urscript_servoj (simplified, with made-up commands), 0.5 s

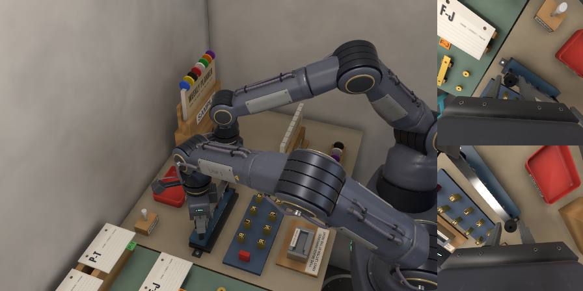R joints -48 59 -43 73 19 66 136, 534 -1 100, 0 0 -100, 82 -58 0, 37. L joints 3 42 18 81 -35 68 -128, 544 174 100, 0 0 -100, 43 -90 0, 37. Torso joints 461. Base. Camera 247 808 962, 27 -70 -66, -94 -33 -3
right: servoj([-0.8458, 1.0249, -0.7520, 1.2679, 0.3295, 1.1539, 2.3808])
right: rq_move(168)
left: servoj([0.0599, 0.7266, 0.3117, 1.4054, -0.6032, 1.1803, -2.2311])
left: rq_move(168)
set_torso([0.461])
set_base([0.000, 0.000, 0.0000])

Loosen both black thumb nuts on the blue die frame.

right: servoj([-0.8778, 1.0540, -0.8272, 1.2665, 0.4027, 1.1704, 2.6938])
right: rq_move(252)
left: servoj([0.1029, 0.7362, 0.3805, 1.4045, -0.6486, 1.2001, -2.5617])
left: rq_move(255)
set_base([0.000, 0.000, 0.0001])
